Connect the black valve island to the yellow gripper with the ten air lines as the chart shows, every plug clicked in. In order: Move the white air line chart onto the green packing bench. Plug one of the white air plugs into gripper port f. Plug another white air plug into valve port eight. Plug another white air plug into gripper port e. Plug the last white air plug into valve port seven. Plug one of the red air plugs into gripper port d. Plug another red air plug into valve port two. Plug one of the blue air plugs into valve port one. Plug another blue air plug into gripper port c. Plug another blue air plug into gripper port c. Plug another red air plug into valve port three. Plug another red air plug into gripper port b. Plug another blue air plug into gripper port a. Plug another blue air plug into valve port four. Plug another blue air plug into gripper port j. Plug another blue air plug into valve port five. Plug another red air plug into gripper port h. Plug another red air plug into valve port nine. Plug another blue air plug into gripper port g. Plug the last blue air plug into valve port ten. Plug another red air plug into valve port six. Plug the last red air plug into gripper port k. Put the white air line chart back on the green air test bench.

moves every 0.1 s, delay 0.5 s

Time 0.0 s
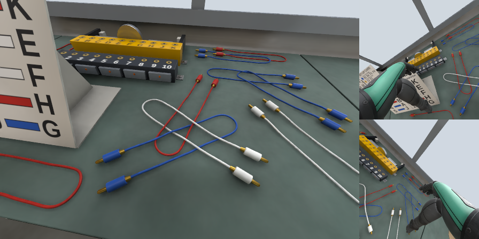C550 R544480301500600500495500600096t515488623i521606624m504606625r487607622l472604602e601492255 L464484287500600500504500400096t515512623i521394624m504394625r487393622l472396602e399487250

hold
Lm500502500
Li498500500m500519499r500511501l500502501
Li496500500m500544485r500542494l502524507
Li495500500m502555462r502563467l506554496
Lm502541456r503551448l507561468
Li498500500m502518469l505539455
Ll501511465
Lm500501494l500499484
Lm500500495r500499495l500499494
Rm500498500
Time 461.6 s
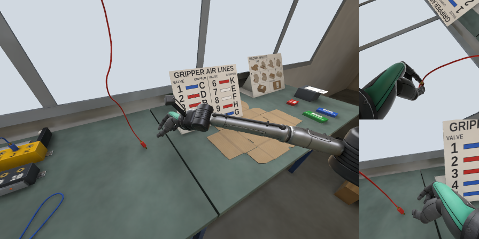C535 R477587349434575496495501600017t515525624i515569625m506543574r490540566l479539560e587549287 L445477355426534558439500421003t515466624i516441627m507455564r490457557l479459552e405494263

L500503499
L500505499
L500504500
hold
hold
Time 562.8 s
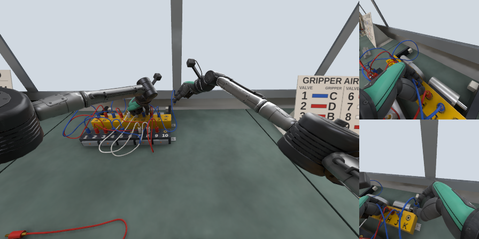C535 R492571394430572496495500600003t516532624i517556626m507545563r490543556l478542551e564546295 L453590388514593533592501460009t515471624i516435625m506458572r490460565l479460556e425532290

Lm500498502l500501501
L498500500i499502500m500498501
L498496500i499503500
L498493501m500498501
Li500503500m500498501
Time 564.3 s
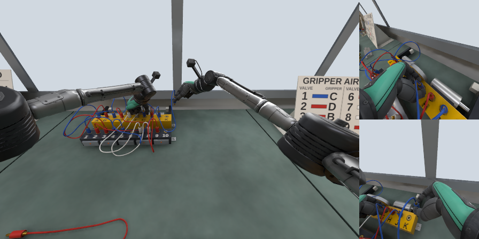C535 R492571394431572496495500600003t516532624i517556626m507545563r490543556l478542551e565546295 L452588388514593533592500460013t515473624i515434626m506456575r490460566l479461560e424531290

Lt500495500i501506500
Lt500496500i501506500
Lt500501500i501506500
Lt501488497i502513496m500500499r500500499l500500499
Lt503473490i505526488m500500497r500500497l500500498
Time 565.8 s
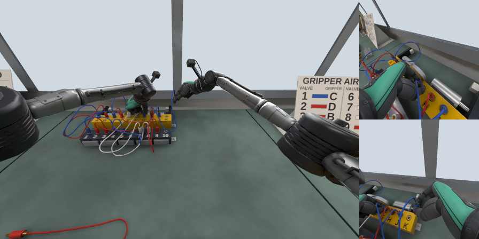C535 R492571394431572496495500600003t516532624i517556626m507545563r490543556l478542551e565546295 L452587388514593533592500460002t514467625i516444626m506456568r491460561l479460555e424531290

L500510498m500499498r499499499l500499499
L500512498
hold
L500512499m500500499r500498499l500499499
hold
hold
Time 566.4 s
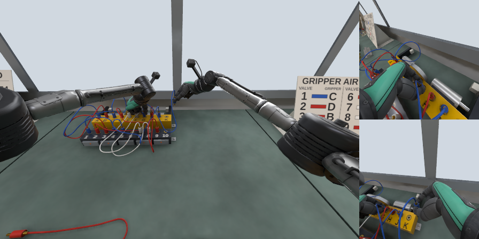C535 R492571394431572496495500600003t516532624i517556626m507545563r490543556l478542551e564547296 L452588388514593534592500461002t515466625i516444626m506456564r490459557l479459552e423532290

hold
L500512500
L500512501
hold
L500512500
hold
L500509500
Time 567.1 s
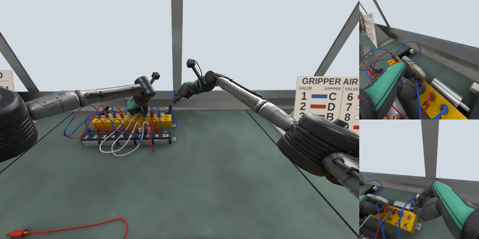C535 R492571394431572496495500600003t516532624i517556626m507545563r490543556l478542551e564547296 L452588388514593534592500460002t516466625i516444626m507455563r490457556l478458550e423532290

L500509500
hold
hold
L500505499
L500502499
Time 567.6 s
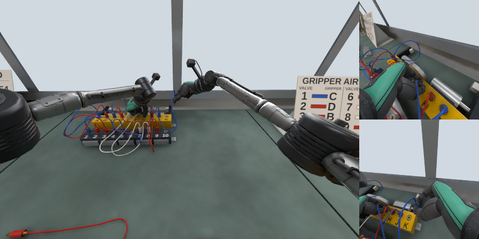C535 R492571394431572496495500600003t516532624i517556626m507545563r490543556l478542551e564547296 L452589388514593534592500460002t516466625i516444626m507455563r490457556l478458550e424533290

hold
L500502499
hold
hold
hold
Lt503472488i505526487m500500502r500501502l500501501
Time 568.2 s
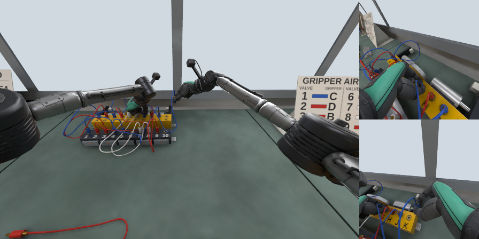C535 R492571394431572496495500600003t516532624i517556626m507545563r490543556l478542551e565546295 L452589388514593533592500461002t515466625i516444626m507455563r490457556l478458550e424532290

L501502499t501491496i501506496m500501507r500502506l501501503
Lt500506499i499491499m500500507l501502508
Lt500508500i499490499m500501509r500501508l500502505
Lt499509501i499490500m500500507r500501505l500501502
Lt500505501i499491501m499501506r500501503l500500502
Lt500501500m499499504r500500501
Li499495500
L498500500i499496500l500500501
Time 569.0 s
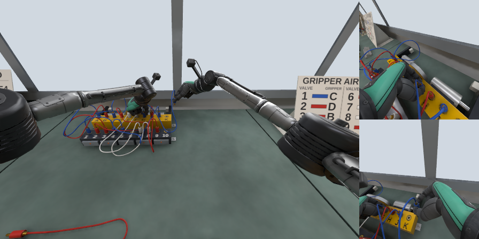C535 R492571394431572496495500600003t516532624i517556626m507545563r490543556l478542551e565546295 L452589388514593533592500460008t515470624i516438625m507456570r490459562l479460557e424532290

R499500499 L499500500
R498500496 L498497500m500499500
R497500491 L498493499
R495500484 L496483496i499498500m500500499e493489497
R493500477e524500495 L494474492501501500500e488483494
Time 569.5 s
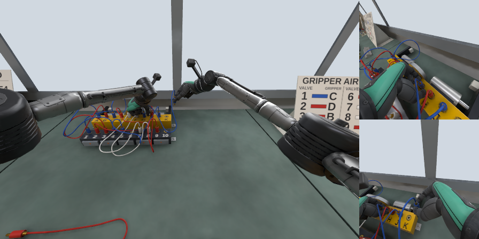C535 R492571394431572496495500600003t516532624i517556626m507545563r490543556l478542551e564546295 L453589387514594533592500460015t515474624i515431625m506456576r490460566l478460559e424532290

R492500471e525498493 L495470487502505499500i499500500m500501499
R492500469501500499500 L495471484503511498500i500502500m500500499
R491500470 L494478485504517496500i500503500m500500499
R490503470 L495487486506523495500
R491506471 L496491486507526494500i500502500
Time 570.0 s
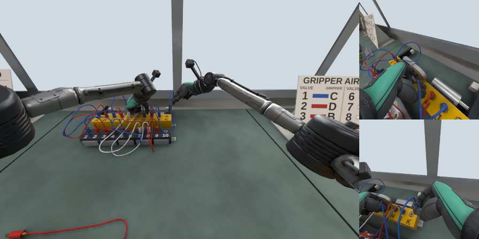C535 R490571387431572497495500600003t516532624i517556626m507545563r490543556l478542551e572547293 L452583385514593533592500460016t515474624i515429625m506456576r490460566l478461559e422528288

R492509473500499499500 L496494486506527493500
R493512476 L497497487505527492500
R494514481 L497499488505528491500e471510475
R496517488e505504497 L496500488504528490500
R498518493 L496501488503527490500
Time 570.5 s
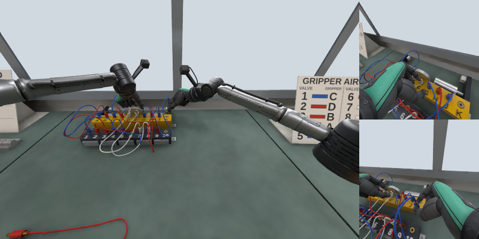C535 R486573371432573498496499600003t516532624i517556626m507545563r490543556l478542551e582547290 L450573378532589534573500432015t515474624i515432625m506456574r490460566l478461559e400525277

R499517497 L496501490503526491500
R500517499 L497501491504523491500
R501513501 L498500494503518493500
R500508500 L498500496502512495500
R500503500
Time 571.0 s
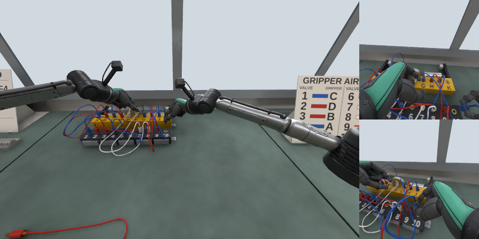C535 R483581362432573498496499600003t516532624i517556626m507545563r490543556l478542551e586550288 L450572370559579517531497405015t515474624i515432625m506456574r490460566l478461559e386530265

hold
hold
hold
R499502500500500499500
R499504500500500498500
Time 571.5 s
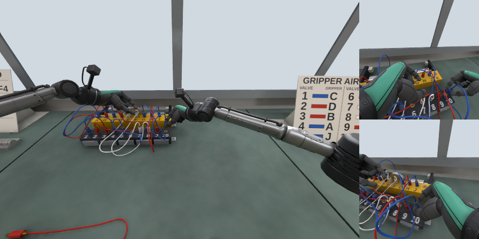C535 R483587362432573497495499600003t516532624i517556626m507545563r490543556l478542551e585553287 L449572367569572503504500400015t515474624i515432625m506456574r490460566l478461559e383537263

R499505500500500498500
R500505500
R500505500 L500499500500501500500
R500504500
hold
hold
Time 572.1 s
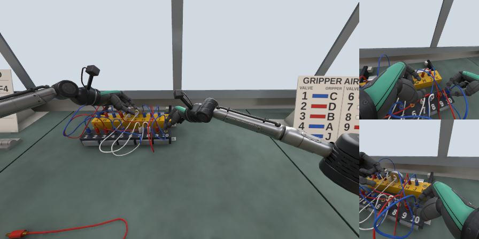C535 R483588362433575497495499600003t516532624i517556626m507545563r490543556l478542551e585553288 L449572367569572503504500400015t515474624i515432625m506456574r490460566l478461559e383538263

hold
R500505500t503524491i504475488m500500501l500500501
R500508499t505534485i507466481
R501511499t504534484i507466480
R501513500t504534484i507465480m500500499l501500500
R501514500
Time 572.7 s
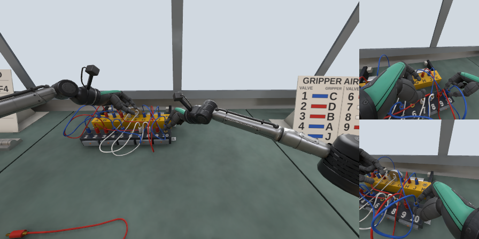C535 R483590363434575497495499600003t516532624i517556626m507545563r490543556l478542551e584554288 L449572367569572502503500400015t515474624i515432625m506456574r490460566l478461559e384538263

R501514499
R501514500 L500501501
hold
R501510500t501534484
R501510499
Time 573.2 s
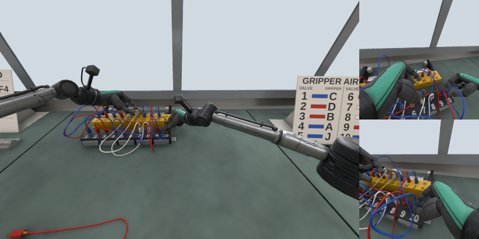C535 R483592363433574498495498600002t518533624i516556626m507545563r490543556l478542551e584555288 L449572367569572502503500400015t515474624i515432625m506456574r490460566l478461559e384538264

R501510498
R500510498
Rt500533485i507465479
R499509499
R499506499
R499503499e499496502
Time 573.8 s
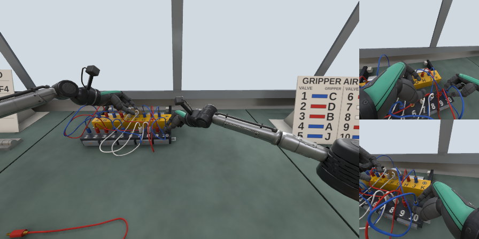C535 R483593363433574498495498600002t518533624i516556626m507545563r490543556l478542551e584556288 L449572367569572502503500400015t515474624i515432625m506456574r490460566l478461559e384538264

R499503499
hold
R500503499
hold
Rt500526490i505472486 Lt500502500i500498500
Rt500509497i502490496 L499499500500500502500
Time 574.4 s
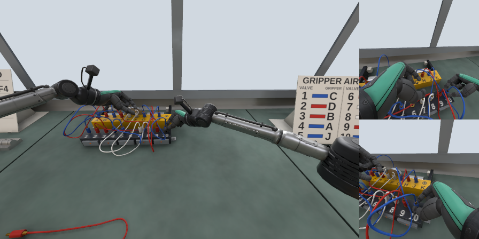C535 R483592363433574498496499600002t517533624i517556626m507545563r490543556l478542551e584554288 L449572367569572502503500400015t515474624i515432625m506456574r490460566l478461559e384538263

Rt500499500i500501500 L498497500500500504500
Rt500499500i500501500 L497494500499500507500
R499502500t500498500i499501500 L495493500499500510500
R500498500t500498500i500501500 L494490500500500511500
R501492499t499495500i499507500m500500502r500499501l500499501 L494490499500500512500
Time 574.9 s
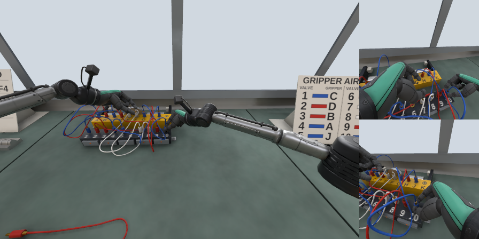C535 R483592363433575498496499600003t517532624i517556626m507545563r490543556l478542551e584554288 L449572367569572502503500400016t515475624i515431625m506456574r490460566l478461559e384538263

R505481499t499492500i499513499r500500503l500500503 L493490499499500513500
R509472500500500498500t499495500i499510499m500499507r500498506l500499504 L493490499499500513500e505485504
R515463500500500493500t498498500m500499504r500499503 L494490500500500513500e505485503
R518455500500500487500t499501500m499500506r500497504l501497504 L495491499500500513500e505487503
R518453500500499480500m499500506r500499505l501498503 L496491496499501512500
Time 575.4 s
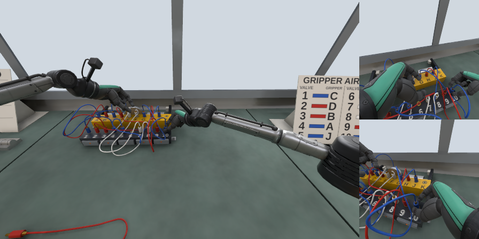C535 R483592362434575497495499600009t517528624i516560626m507545563r490543556l478542551e585554287 L446568366555583501503500400017t515476624i515431625m506456574r490460566l478461559e385532264

R515457499501497475500l501499503 L499493494499502512500
R509465497502492476500i500499500m500500502r500500502 L503495491500503512500
R504475495503487479500m500500501r500500501l500500502 L506497487500504512500
R499486492503480483500l500500501 L508497485500505512500
R494493490504475486500e491490503 L510497484501505512500
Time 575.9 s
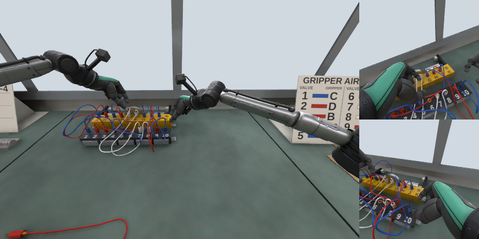C535 R491573363448586498495500600018t515524624i515570625m506544571r490540563l479539557e586541288 L442564366534594500503499400017t515476624i515431625m506456574r490460566l478461559e387526265

R492497489505473488500 L510498483501505511500
R492498488505473489500 L510499482500506511500
R492499487506473490500 L509499481501506511500
R491499487508473491500 L510499481501505511500e502490498
R491500486509472492500 L511499481501505511500
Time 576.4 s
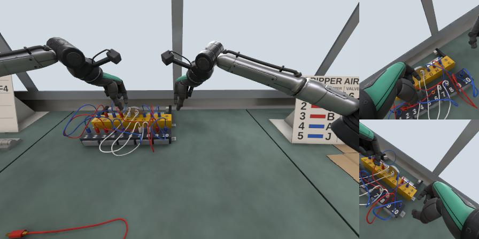C535 R494562359483598495466499594017t515524624i516570625m506543574r490540566l479539560e580531291 L444562359513599499495500400018t515476624i515431625m506456574r490460566l478461559e388521265

R492500485509472492500 L511500480501505512500
R492500485510473493500 L510501480501505512500
R492500485510473494500e503502499 L510500480502506511500
R493501486511473495500e504502499 L510501480502506511500
R494501485511473497500e506505498 L510501480502505511500
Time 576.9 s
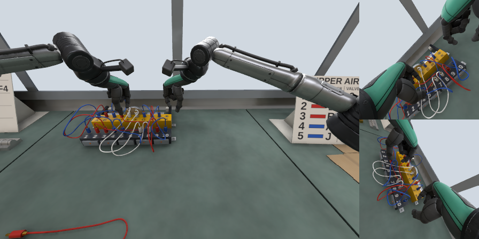C535 R491561353500600503428499569017t515524624i516570625m506543574r490540566l479539560e579530291 L448561350494600501486500401018t515476624i515431625m506456574r490460566l478461559e388518264

R495502485511473499500 L510502480503505511500
R495502486512472500500 L509502479503505511500
R496503487512472500500 L508503479502505511500
R496502488512473500500 L508502480503505511500
R497503488511473502500 L507503481503505511500e506490501
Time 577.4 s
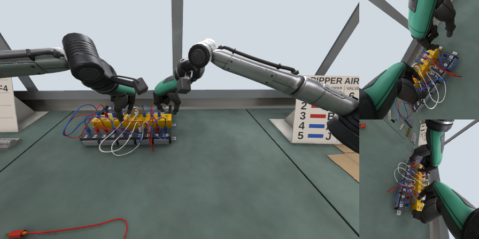C535 R487561345504597526402499519017t515524624i516570625m506543574r490540566l479539560e580532291 L453562339472596507475500403018t515476624i515431625m506456574r490460566l478461559e390514264

R498503489511472503500 L507503482503505511500
R499503491511473505500 L507503484504505510500
R499504492510473506500e502516498 L506503485504505510500
R498505492509472507500e499516499 L506504486504505511500
R497504493509472507500e495516500 L507504488504505511500
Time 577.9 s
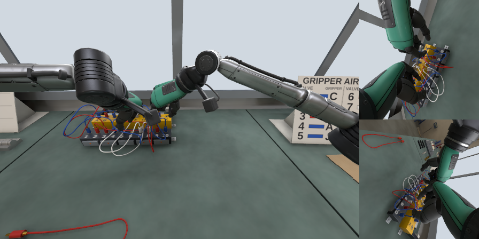C535 R484562339484588544405499468017t515524624i516570625m506543574r490540566l479539560e584540290 L456563328454587516466500406018t515476624i515431625m506456574r490460566l478461559e392510264

R496504494508474508500 L507504492504505510500
R496504495507477508500 L507504495504505508500
R497504496505482506500 L506504497503504506500
R498503498503488504500 L504502498502502504500
R498501498501494502500 L501500499501501502500
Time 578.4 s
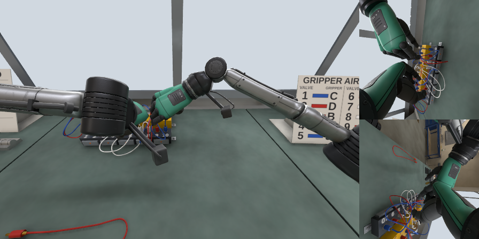C535 R481564334451576543433499425017t515524624i516570625m506543574r490540566l479539560e584549289 L459564321440575528457499410018t515476624i515431625m506456574r490460566l478461559e397506267

hold
hold
hold
L501500500 B499501503
B497502514
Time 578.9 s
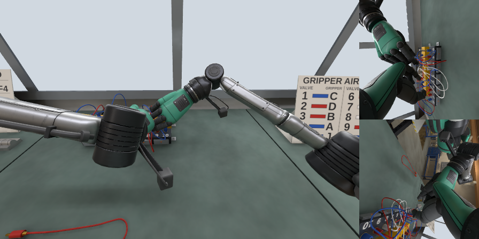C535 R479565332433567532457500410017t515524624i516570625m506543574r490540566l479539560e580554289 L461565320435567535452499412018t515476624i515431625m506456574r490460566l478461559e401505269

B494503528
L498499498500500500500 B490504542
B487506554
B485507563
B484508570
L500500500 B483508573
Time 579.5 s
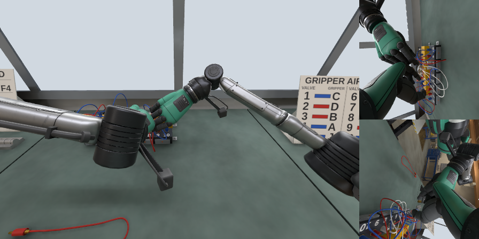C535 R479565332432567532457500410017t515524624i516570625m506543574r490540566l479539560e579554289 L461566320435567535452499412018t515476624i515431625m506456574r490460566l478461559e401505269

B483507572
B483507569
B485507562
B488506551
R501500501 B491504539
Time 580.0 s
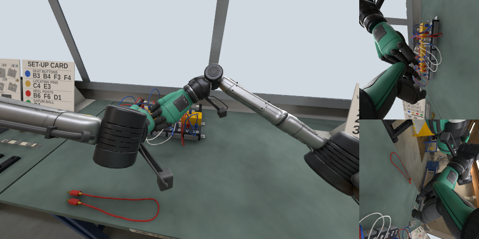C535 R479565332433567532457500410017t515524624i516570625m506543574r490540566l479539560e577554291 L461565320435567535452499412018t515476624i515431625m506456574r490460566l478461559e399505266

B494503525
hold
hold
hold
hold
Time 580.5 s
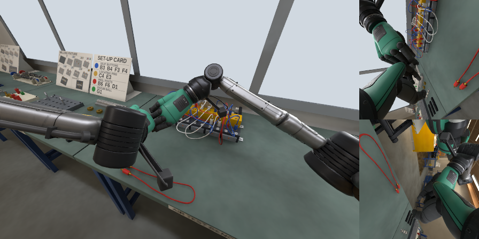C535 R479565332433567532457500410017t515524624i516570625m506543574r490540566l479539560e579554291 L462566320435567535452499412018t515476624i515431625m506456574r490460566l478461559e401505268

hold
R499500500 L500500499
R497505502 L500505500
R494511506 L500512501
R489518513 L498522501
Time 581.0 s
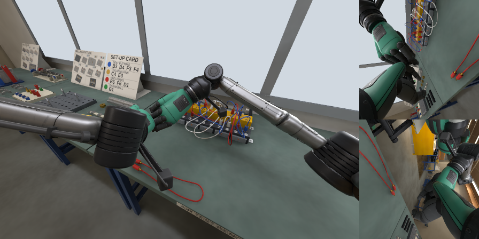C535 R479565332433567532457500410017t515524624i516570625m506543574r490540566l479539560e580554289 L461566320435567535452499412018t515476624i515431625m506456574r490460566l478461559e401505269

R485525519 L497530501
R482532519 L498537501e507514512
R483537516 L500539502e510515514
R487540510 L501538503e510516514
R491539504 L502534503501500500500
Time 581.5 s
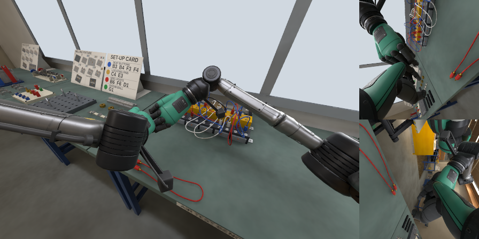C535 R477568334433567532457500409017t515524624i516570625m506543574r490540566l479539560e576556291 L461569320435567535452499412018t515476624i515431625m506456574r490460566l478461559e401507272

R495532501 L501527503
R497519500 L501516502
R499509499 L500508500
hold
hold
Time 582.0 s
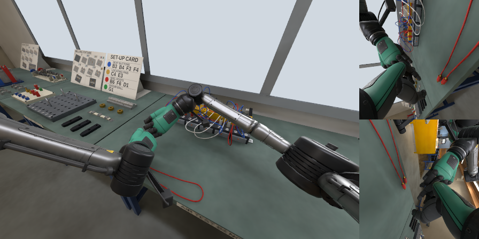C535 R469587342432567531458499409017t515524624i516570625m506543574r490540566l479539560e566562292 L461589321434567535452499412018t515476624i515431625m506456574r490460566l478461559e406516279

L501499500
R499500500 L500501500
R498505502e497497501 L499509498
R497509502 L497517496
R498506502 L497521496
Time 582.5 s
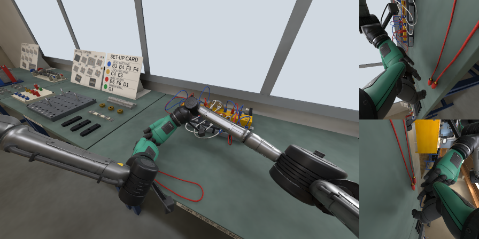C535 R468594342432566532457500410017t515524624i516570625m506543574r490540566l479539560e565565291 L461595322434567535452499412018t515476624i515431625m506456574r490460566l478461559e407518280

R499503500 L498520497499501500500
L499516498e502508503
L500511499e504504503
L500507500e503502502
hold
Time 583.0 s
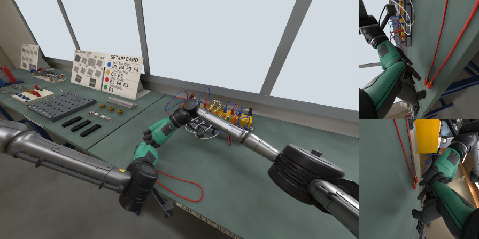C535 R467597343432567532457499410017t515524624i516570625m506543574r490540566l479539560e563565291 L460602321434567535452499412018t515476624i515431625m506456574r490460566l478461559e408522282

hold
hold
L499503499
Li501499501
R499499501
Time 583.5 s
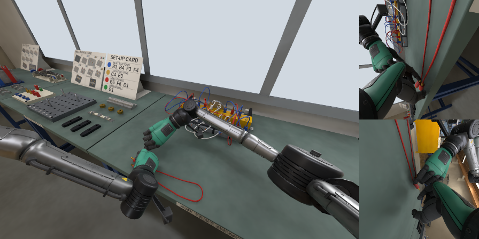C535 R467597343432566532457500410017t515524624i516570625m506543574r490540566l479539560e563565291 L460606321435567536451499413017t515476624i515431625m506456574r490460566l478461559e409524283

R499500502
hold
hold
hold
hold
Li502499501
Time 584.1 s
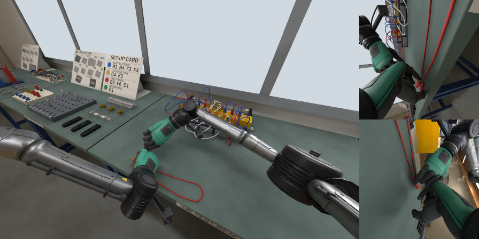C535 R467597344432566532457500410017t515524624i516570625m506543574r490540566l479539560e563565291 L460606321435567536451500413017t515476624i515431625m506456574r490460566l478461559e410524283

hold
hold
hold
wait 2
Li501499500
hold
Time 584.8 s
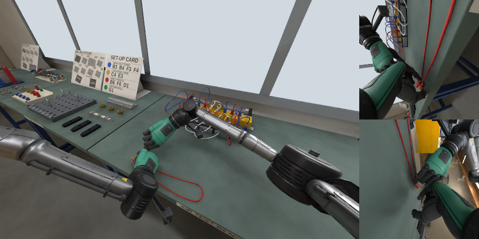C535 R467597344432566532457500410017t515524624i516570625m506543574r490540566l479539560e563565291 L461606321435567536451500413017t515476624i515431626m506456574r490460566l478461559e410524283

hold
hold
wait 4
L499503499499500500500
hold
hold
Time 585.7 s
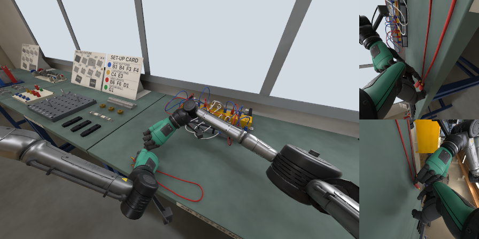C535 R467597344432566532457500410017t515524624i516570625m506543574r490540566l479539560e563565291 L460606321435567536451500413017t515476624i515431625m506456574r490460566l478461559e410524283

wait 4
L499502500t500496500i500504500
L499501500
Lt500496500i500505500
Lt500496500i501506500
Li501506500
Lt500497500i501506500
Lt500497500i501507499
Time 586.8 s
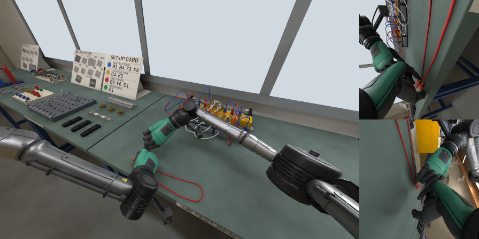C535 R467597344432566532457500410017t515524624i516570625m506543574r490540566l479539560e563565291 L460606321435567536451500413015t515474624i515432625m506456574r490460566l478461559e409524283

Lt500497500i501508499
Lt500496500
Lt500502500i501507500
Li501507500
Li501509499
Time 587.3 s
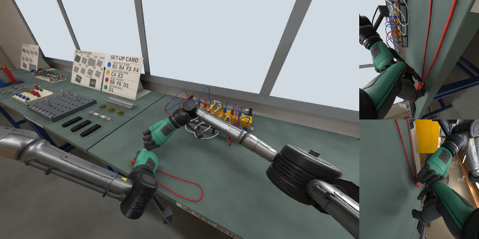C535 R467597344432566532457500410017t515524624i516570625m506543574r490540566l479539560e563565291 L460606321435567536451500413008t515469624i515436626m506456574r490460566l478461559e409524283

Li502510498
hold
Lt500493499i502511497m500500499
Lt501487496i503516494m500500497r500500497l501500498
Lt501482495i503520492
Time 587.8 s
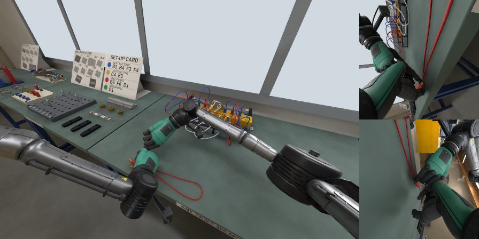C535 R467597344432566532457500410017t515524624i516570625m506543574r490540566l479539560e563565291 L461606321435567536451500413006t515470624i515441627m506456574r490460566l478461559e409524283

Li504520492m500500497r500500497l501499497
Lm500500497r500500497
Lm500500497r500500497l500500498
Ll500500498
R500500501 Lt502488496i503515494
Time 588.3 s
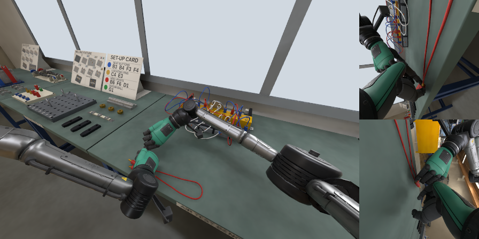C535 R467597344432566532457500410017t515524624i516570625m506543574r490540566l479539560e563565291 L461606321435567536451500413004t515469624i516445626m506456572r490460564l479461558e409524283

R501500502 Lt501499499i501499499m500500502r500500502l500500502
R502499504 L499503500t500512500i499483499m500499503r500500504l500501504
R503499507 L500503501t500515500i499479499m500500505l500501504
R504500508 L501502503t500515500i499477499m500501504r499499503
R504500508 L501500504t500507500i499487499r500500502l500500502
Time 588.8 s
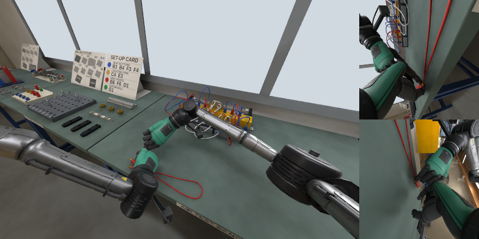C535 R467597344432566532457500410017t515524624i516570625m506543574r490540566l479539560e563565291 L460606321435567536451500413003t515468624i516445626m506456568r490460560l479460554e409524283

R503499506 L502499503i500497500m500500501r500500502
R502499504 L502499503i500502501
R501500503 L502500503
R501500501 L502500503
L502499502
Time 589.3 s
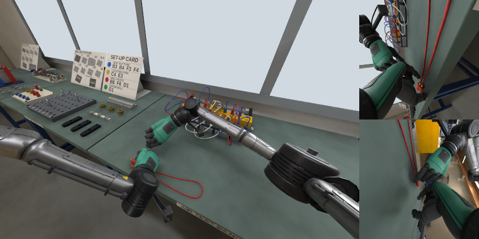C535 R468597347432567532457499410017t515524624i516570625m506543574r490540566l479539560e561564292 L461606322435567535451499413030t515484624i515421625m506457574r490460565l479461559e410524283

L501499501
hold
hold
hold
hold
